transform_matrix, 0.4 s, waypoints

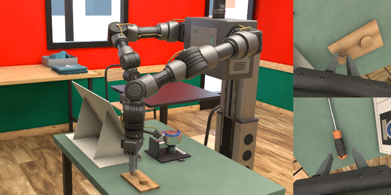R 447 -134 68, 0 0 -100, 100 -6 0, 56. L 657 355 39, 0 0 -100, 63 78 0, 25. Base. Camera 1201 1531 642, -44 -86 -25, -90 44 2
right matrix: 0.055 0.998 0.000 0.447 0.998 -0.055 0.003 -0.134 0.003 0.000 -1.000 0.068; gripper: 0.056
left matrix: -0.778 0.628 0.003 0.657 0.628 0.778 -0.003 0.355 -0.004 0.000 -1.000 0.039; gripper: 0.025
base: 0.000 0.000 0.000

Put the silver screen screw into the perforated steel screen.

right matrix: 0.055 0.998 0.001 0.446 0.998 -0.055 0.003 -0.134 0.003 0.000 -1.000 0.068
left matrix: -0.778 0.628 0.003 0.656 0.628 0.778 -0.003 0.355 -0.004 0.000 -1.000 0.040; gripper: 0.000
